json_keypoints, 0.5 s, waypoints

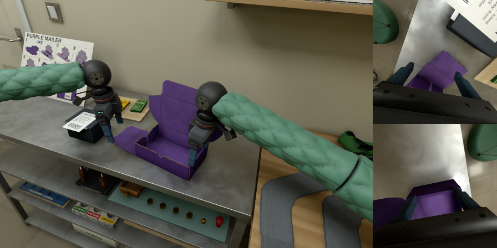R 765 -10 77, 2 10 -100, -99 14 0, 90. L 760 303 82, 5 -14 -99, 95 32 0, 101. Base. Camera 242 -136 563, 78 26 -57, 35 -94 5
{"right": {"points": [762.6, -21.4, 196.7, 819.0, -17.7, 77.4, 710.1, -2.1, 77.2]}, "left": {"points": [754.4, 319.6, 201.1, 817.4, 322.3, 82.5, 702.9, 284.2, 82.2]}, "base": [0.0, 0.0, 0.000]}

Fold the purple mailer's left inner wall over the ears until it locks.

{"right": {"points": [761.8, -27.2, 182.9, 818.8, -19.2, 64.1, 709.8, -3.6, 63.8]}, "left": {"points": [755.3, 360.7, 141.5, 821.7, 353.4, 25.0, 707.2, 315.3, 24.5]}, "base": [0.0, 0.0, -0.001]}
